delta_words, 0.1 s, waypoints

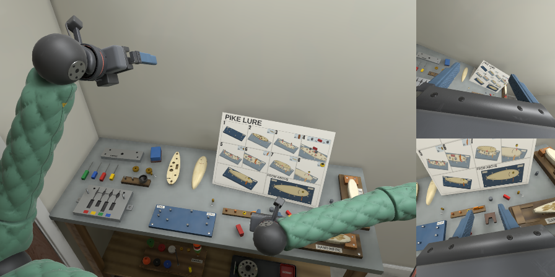R 175 899 603, 16 62 77, 98 0 -20, 55. L -193 378 669, 36 52 78, 92 -36 -18, 110. Base. Camera 1879, -2 68 74, 100 3 0

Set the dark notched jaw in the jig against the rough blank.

R right 1 down 35 away 7 tipleft 1 open 7 L near 1 tipaway 0 B499500500
